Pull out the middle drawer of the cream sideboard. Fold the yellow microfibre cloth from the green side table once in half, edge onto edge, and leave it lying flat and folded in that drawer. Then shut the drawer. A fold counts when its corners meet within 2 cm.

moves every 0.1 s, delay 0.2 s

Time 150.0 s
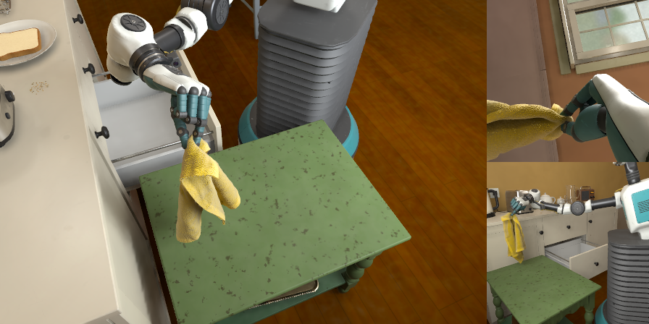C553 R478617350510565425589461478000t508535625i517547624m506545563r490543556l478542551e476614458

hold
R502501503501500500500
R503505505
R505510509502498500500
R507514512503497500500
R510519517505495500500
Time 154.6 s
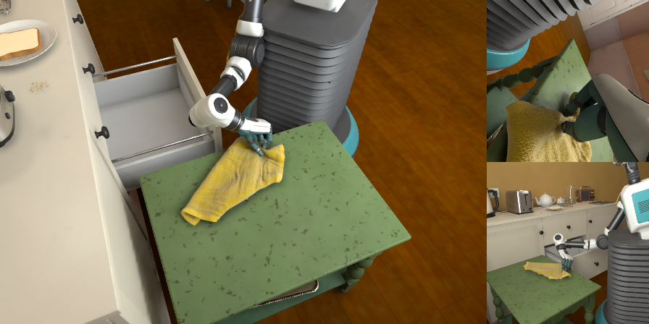C553 R514709419529590467588489547000t508535625i517548625m506545563r490543556l478542551e503671493

R499480497502506496500
R498471495502508495500
R498466494502510494500
R498461493502510494500
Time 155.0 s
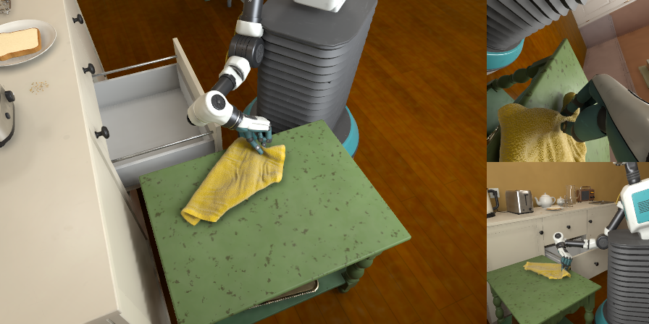C553 R514704418530590468590485541000t508535625i517548625m506545563r490543556l478542551e501671492

R498459492502510494500
R498458490502509494500
R498459489502508494500
R499459487501507495500
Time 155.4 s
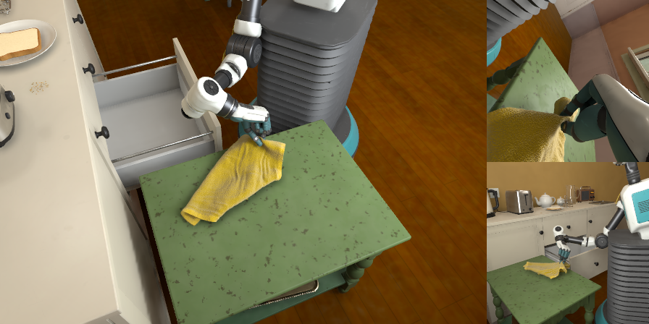C553 R513689415533588466593477529000t508535625i517548625m506545563r490543556l478542551e499669490

R499460486501507496500
R500460484501507496500
R502462482501507496500
R504466478502507496500
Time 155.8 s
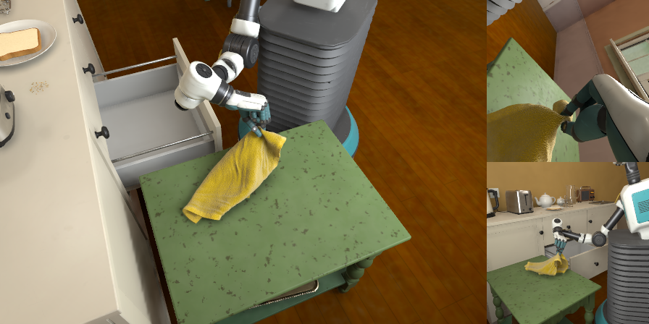C553 R512674410535587464594470519000t508535625i517548625m506545563r490543556l478542551e497665485

R506470475503508496500
R509478472504508496500
R512485470504509496500
R516496469505509497500
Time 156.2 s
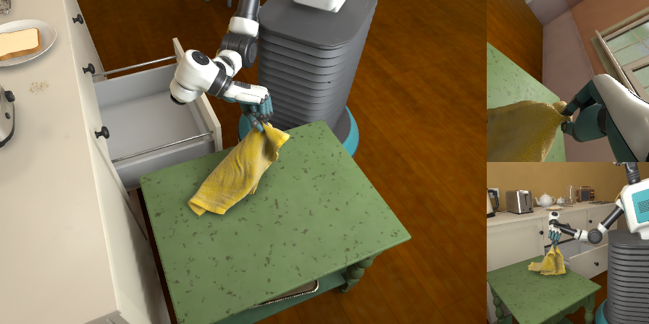C553 R513662401536586464593464508000t508535625i517548625m506545563r490543556l478542551e496659477

R518504468505509497500
R520513470505508498500
R520519473504508499500
R521524475504507500500
